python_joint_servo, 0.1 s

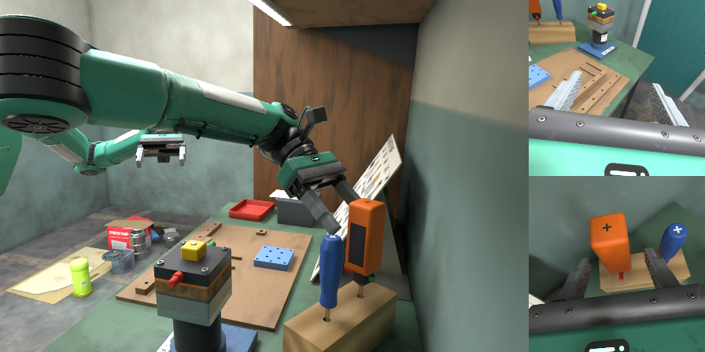R joints 96 -5 -112 51 -123 87 -76, 824 -32 191, 58 -54 -61, -68 -73 0, 72. L joints -16 56 20 131 121 -60 -54, 412 265 212, 27 -92 -27, -96 -29 0, 90. Torso joints 641. Base. Camera 736 -549 387, -8 97 -24, 100 8 1
right.servo_j([1.683, -0.083, -1.950, 0.898, -2.146, 1.511, -1.330])
right.gripper.move(0.072)
left.servo_j([-0.283, 0.976, 0.349, 2.279, 2.109, -1.047, -0.942])
left.gripper.move(0.090)
torso.move(0.641)
base.move(0.000, 0.000, 0.000)

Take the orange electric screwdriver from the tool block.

right.servo_j([1.653, -0.083, -1.964, 0.842, -2.160, 1.462, -1.352])
